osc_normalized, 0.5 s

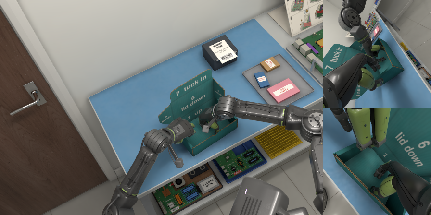R 555 -1 872, -16 -12 -98, 80 56 -21, 31, tips 14 24 124, 24 69 125, 6 71 125, -10 40 66, -22 39 59. L 515 119 949, 32 2 -95, -38 92 -11, 29, tips 15 -25 124, 24 -69 125, 6 -69 125, -10 -40 66, -21 -39 59. Base. Camera -195 181 2231, 56 -1 -83, -20 -97 -13

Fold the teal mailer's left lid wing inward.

[0.001, 0.001, 0.001, 0.000, 0.000, 0.000, 0.16, 0.000, 0.000, 0.000, 0.003, 0.006, -0.003, 0.003, -0.008, -0.002, 0.000, 0.000, 0.000, 0.000, 0.000, 0.000, 0.010, 0.331, 0.101, -0.464, 0.047, 0.116, 0.40, 0.000, 0.000, 0.000, 0.000, 0.000, 0.000, 0.000, 0.000, 0.000, 0.000, 0.000, 0.000, 0.000, 0.000, 0.000, 0.000, 0.001, 0.001]
